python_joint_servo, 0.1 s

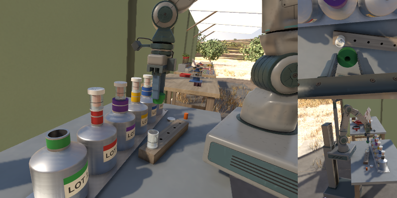R joints -35 8 2 131 -1 41 18, 343 207 217, 1 -1 -100, 33 -94 1, 42. Torso joints 518. Base. Camera 49 613 338, 61 -75 -27, -76 -64 6
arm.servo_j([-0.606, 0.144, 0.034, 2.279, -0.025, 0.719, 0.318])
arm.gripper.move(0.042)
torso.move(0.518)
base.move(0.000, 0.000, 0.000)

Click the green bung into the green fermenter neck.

arm.servo_j([-0.685, 0.202, 0.078, 2.160, -0.032, 0.780, 0.444])
arm.gripper.move(0.031)
